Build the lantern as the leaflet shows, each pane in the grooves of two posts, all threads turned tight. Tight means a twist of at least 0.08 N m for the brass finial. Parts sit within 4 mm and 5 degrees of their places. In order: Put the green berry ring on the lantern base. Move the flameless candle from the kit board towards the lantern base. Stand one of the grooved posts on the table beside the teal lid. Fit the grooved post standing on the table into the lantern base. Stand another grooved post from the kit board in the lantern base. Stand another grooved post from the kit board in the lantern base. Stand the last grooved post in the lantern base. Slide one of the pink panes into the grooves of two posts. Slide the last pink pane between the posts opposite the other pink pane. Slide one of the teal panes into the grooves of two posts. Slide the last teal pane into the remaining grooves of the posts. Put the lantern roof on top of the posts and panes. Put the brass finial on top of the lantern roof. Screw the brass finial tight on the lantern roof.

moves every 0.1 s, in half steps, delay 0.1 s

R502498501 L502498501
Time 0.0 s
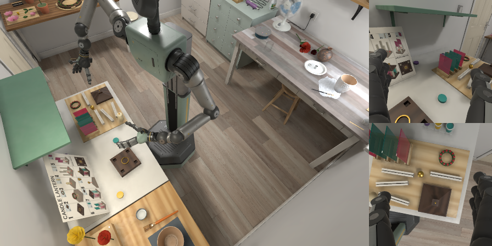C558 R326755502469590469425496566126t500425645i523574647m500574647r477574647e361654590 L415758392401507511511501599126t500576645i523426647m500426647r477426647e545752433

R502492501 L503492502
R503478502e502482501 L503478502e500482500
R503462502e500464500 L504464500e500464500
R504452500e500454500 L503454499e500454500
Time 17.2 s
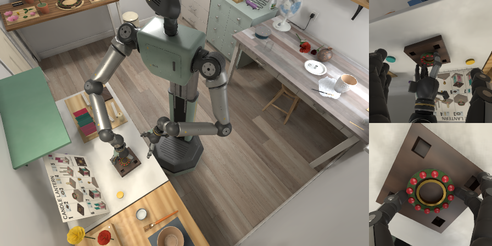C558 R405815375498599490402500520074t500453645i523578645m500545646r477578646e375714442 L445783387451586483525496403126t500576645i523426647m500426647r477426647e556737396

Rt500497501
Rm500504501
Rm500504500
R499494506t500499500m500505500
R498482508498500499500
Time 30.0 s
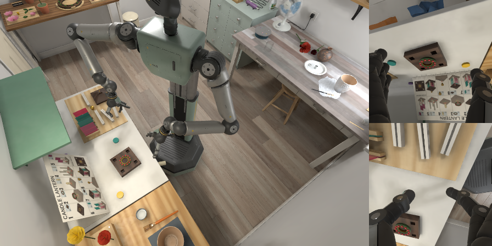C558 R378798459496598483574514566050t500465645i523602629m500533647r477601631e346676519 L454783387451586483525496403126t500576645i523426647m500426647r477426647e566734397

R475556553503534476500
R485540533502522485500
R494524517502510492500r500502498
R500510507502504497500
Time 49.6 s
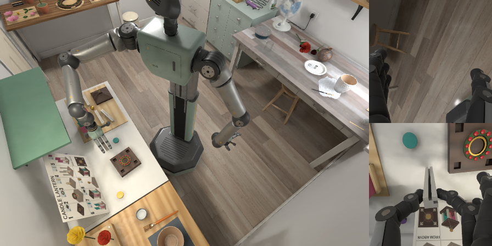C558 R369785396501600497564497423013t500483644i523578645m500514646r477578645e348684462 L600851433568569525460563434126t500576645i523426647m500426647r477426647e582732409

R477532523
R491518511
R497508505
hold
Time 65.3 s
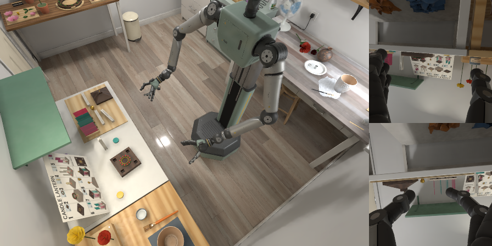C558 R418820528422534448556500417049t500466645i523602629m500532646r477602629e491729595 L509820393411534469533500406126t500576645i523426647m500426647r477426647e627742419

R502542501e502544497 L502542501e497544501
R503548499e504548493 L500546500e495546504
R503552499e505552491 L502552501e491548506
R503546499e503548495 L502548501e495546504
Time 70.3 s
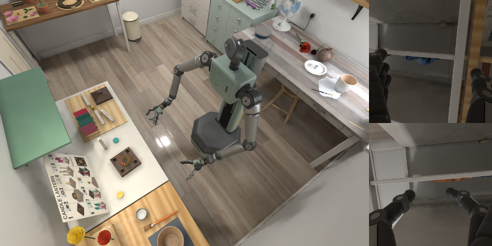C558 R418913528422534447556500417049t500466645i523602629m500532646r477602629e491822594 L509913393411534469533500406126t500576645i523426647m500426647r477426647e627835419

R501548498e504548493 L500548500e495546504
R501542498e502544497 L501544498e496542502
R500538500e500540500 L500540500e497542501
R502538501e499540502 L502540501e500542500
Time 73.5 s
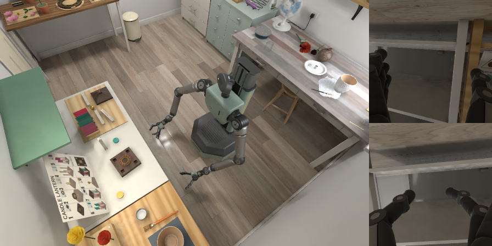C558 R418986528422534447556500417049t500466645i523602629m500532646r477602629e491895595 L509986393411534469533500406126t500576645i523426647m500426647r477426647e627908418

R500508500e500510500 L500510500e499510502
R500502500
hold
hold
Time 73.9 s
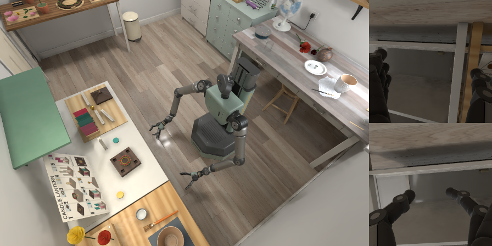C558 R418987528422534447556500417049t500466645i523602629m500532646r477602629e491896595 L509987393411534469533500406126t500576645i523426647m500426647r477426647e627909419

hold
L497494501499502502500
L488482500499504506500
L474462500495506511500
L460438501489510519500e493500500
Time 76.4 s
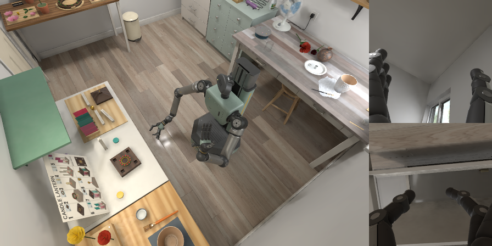C558 R418987528422534447556500417049t500466645i523602629m500532646r477602629e491896595 L558759406525406522518482403126t500576645i523426647m500426647r477426647e585893408

L651408529504504528500e464464490
L628436529503504523500e471470494
L604456526501502517500e477476495
L571476518500502512500
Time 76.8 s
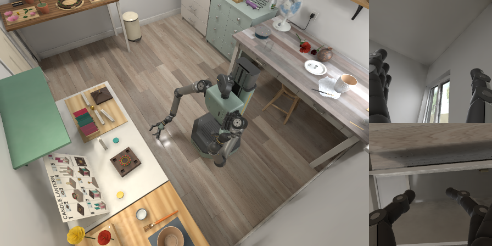C558 R418987528422534447556500417049t500466645i523602629m500532646r477602629e491896595 L582747411539410520519486403126t500576645i523426647m500426647r477426647e579886406

L545486511500502507500
L517494503
hold
hold
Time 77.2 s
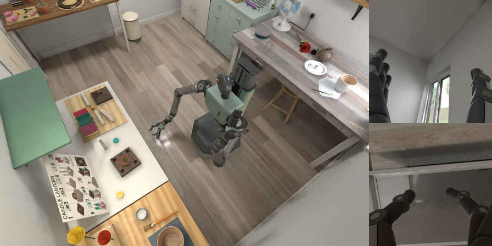C558 R418987528422534447556500417049t500466645i523602629m500532646r477602629e491896595 L588746412542411520518487403126t500576645i523426647m500426647r477426647e578885405

hold
B499505504
B496513512
R501496498500500500500 B492524522
B488534531
B485543538
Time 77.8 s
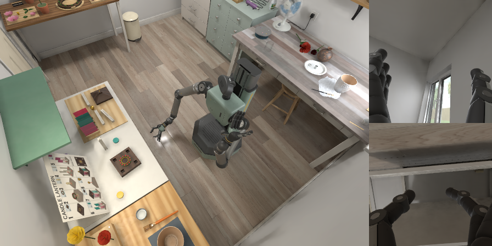C558 R424988515425534444560500420049t500466645i523602629m500532646r477602629e495896582 L599746407541411522523487404126t500576645i523426647m500426647r477426647e594885398

B483549544
B480556551
B478560555
B477563558
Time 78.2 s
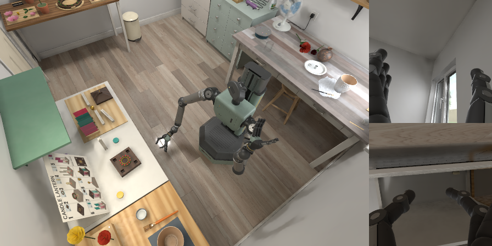C558 R446987478433534434570500429049t500466645i523602629m500532646r477602629e508896553 L635746395537411527536487408126t500576645i523426647m500426647r477426647e633885385

B477564559
B477562557
B478560555
L501498503499500502500 B480556552
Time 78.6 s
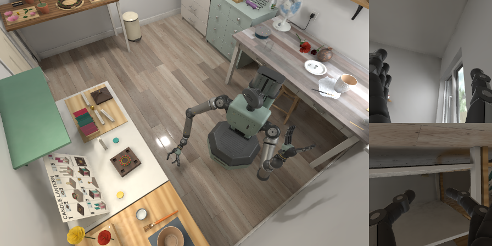C558 R482987436446534423582500442049t500466645i523602629m500532646r477602629e529896521 L681746387532411533551487415126t500576645i523426647m500426647r477426647e681885377

B482550547
B485542539
L497498505 B488534531
B492524522
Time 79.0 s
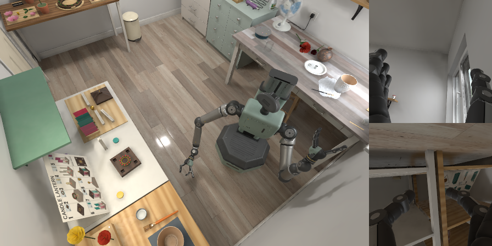C558 R513987409456534417589500454049t500466645i523602629m500532646r477602629e547896501 L718746387528412538562487423126t500576645i523426647m500426647r477426647e715884377

B496514513
hold
hold
hold
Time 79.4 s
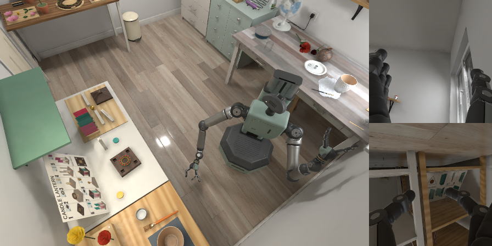C558 R521987402459534415590500456049t500466645i523602629m500532646r477602629e551896497 L727746388527412538565487425126t500576645i523426647m500426647r477426647e721884377

hold
hold
hold
hold
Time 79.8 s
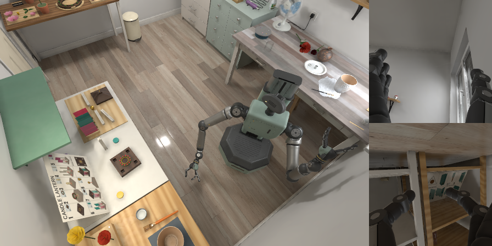C558 R521987402459534415590500457049t500466645i523602629m500532646r477602629e551896497 L726746388527412539565487425126t500576645i523426647m500426647r477426647e721884377

hold
R502496497498502499500
R502494489496504495500
R503490480493506489500
R503486472491510485500
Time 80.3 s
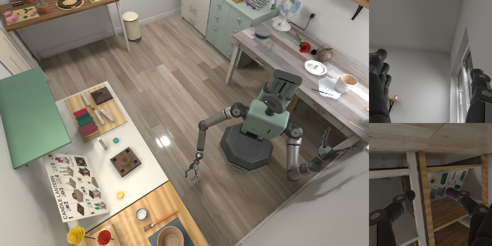C558 R521986400458533416589495454049t500466645i523602629m500532646r477602629e551896496 L726746388527412539565487425126t500576645i523426647m500426647r477426647e721884377

R506482464486514480500
R507476455482518475500e512512491
R506472452481520470500e514514492
R506466445477522465500e513512489
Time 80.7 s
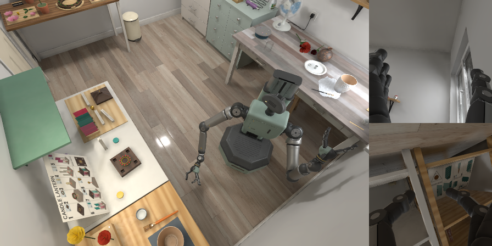C558 R522982391454531417579473445049t500466645i523602629m500532646r477602629e553898495 L726746388527412539565487425126t500576645i523426647m500426647r477426647e721884377

R501460440473524460500e514514485
R500456439470526456500e517516484
R495450439467528454500e519516484
R492446441466530451500e520516482
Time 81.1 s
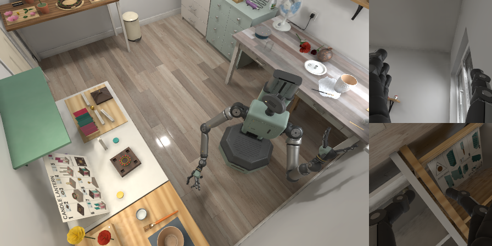C558 R522973378447529420554439442049t500466645i523602629m500532646r477602629e557901491 L726746388527412539565487425126t500576645i523426647m500426647r477426647e721884377

R489440442462532447500e520516482
R481436446459532444500e522516483
R477436453459532444500e524518484
R469436462459534444500e523516486
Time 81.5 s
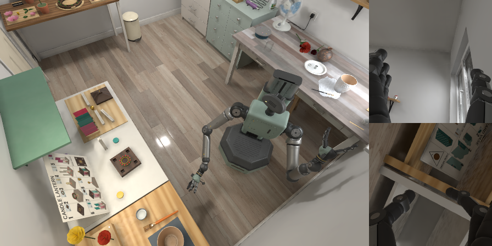C558 R518960366440529425509410458049t500466645i523602629m500532646r477602629e561905488 L726746388527412539565487425126t500576645i523426647m500426647r477426647e721884377

R462436470455534442500e523516486
R457436478454534444500e523516486
R452438490454536444500e523516489
R447444503454536444500e524514491
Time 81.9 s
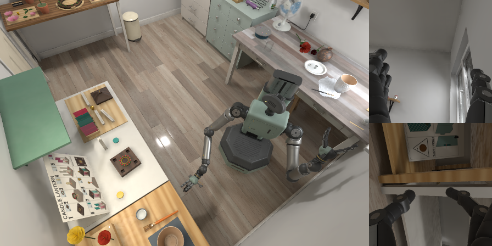C558 R509947361434531432462408494049t500466645i523602629m500532646r477602629e566908486 L726746388527412539565487425126t500576645i523426647m500426647r477426647e721884377

R443448512454534449500e524514491
R441454520456534452500e523514493
R440462529458534453500e520514494
R440466536459532456500e520512494
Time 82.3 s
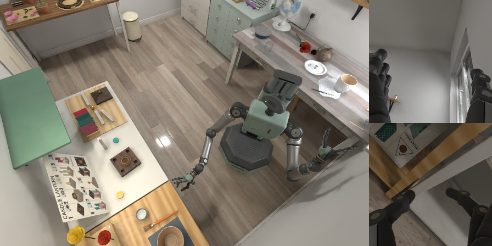C558 R496938365430535438435433536049t500466645i523602629m500532646r477602629e571911485 L726746388527412539565487425126t500576645i523426647m500426647r477426647e721884377

R444474541461530460500
R448482548465530462500
R451486550467530466500
R456490548469526470500
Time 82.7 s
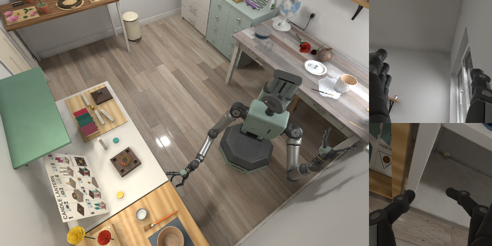C558 R484934376427540444432471568049t500466645i523602629m500532646r477602629e575913484 L726746388527412539565487425126t500576645i523426647m500426647r477426647e721884377

R461494549473522474500
R467496546479520478500
R473498537481518481500
R478500531485514486500
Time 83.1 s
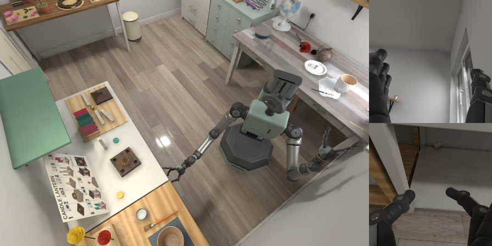C558 R478934385427543447439492579049t500466645i523602629m500532646r477602629e578915485 L726746388527412539565487425126t500576645i523426647m500426647r477426647e721884377

R484500526490510489500
R490498517493508493500
hold
hold
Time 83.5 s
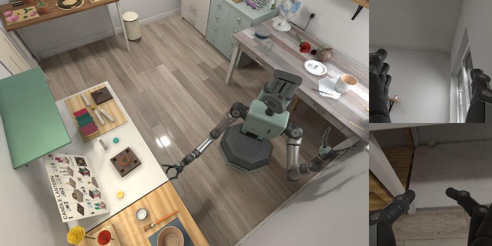C558 R475934388426544449443500582049t500466645i523602629m500532646r477602629e579916484 L726746388527412539565487425126t500576645i523426647m500426647r477426647e721884377

hold
hold
hold
R500496500
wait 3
R500500500 L502502501
R500508500e496508502 L502508501e500510500
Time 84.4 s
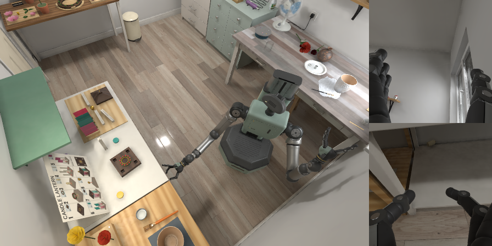C558 R475934388426544449443500582049t500466645i523602629m500532646r477602629e579915484 L726746388527412539565487425126t500576645i523426647m500426647r477426647e721885377

R502518501e496520502 L501518503e500522500
R501530503e497532501 L501530503e498532499
R499536502e498538499 L502538501e499540502
R499544502e501542498 L502546501e500548504
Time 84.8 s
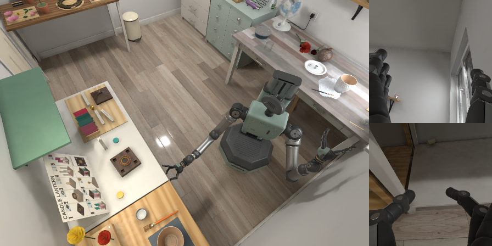C558 R475939388426544449443500582049t500466645i523602629m500532646r477602629e579922485 L726751388527412539565487425126t500576645i523426647m500426647r477426647e721891377

R500550500e502542497 L502552501e501552505
R502546501e501542498 L501546503e501548503
R502538501e498540499 L502540501e500542500
R500536500e498540499 L502540501e500542500
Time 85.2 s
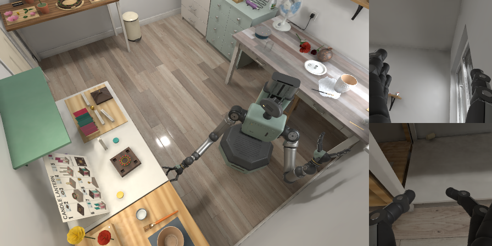C558 R475950388426544449443500582049t500466645i523602629m500532646r477602629e579931485 L726762388527412539565487425126t500576645i523426647m500426647r477426647e722901378

R500538500e499540497 L502540501e499542502
R500540500e501540498 L501540503e499542502
R502538501e500540500 L501540503e500542500
R500538500e498540499 L502540501e500542500
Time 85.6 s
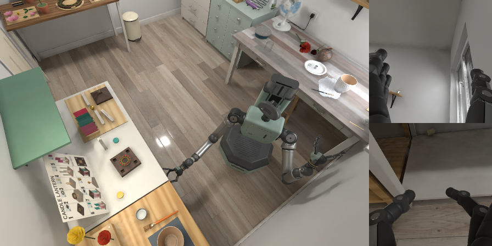C558 R475959388426544449443500582049t500466645i523602629m500532646r477602629e579940485 L726771388527412539565487425126t500576645i523426647m500426647r477426647e722910378

R500536500e498540499 L502538501e498540499
R500538500e501540498 L502538501e498540499
R502540501e501540498 L502540501e499542502
R500536500e500538500 L502538501e500540500
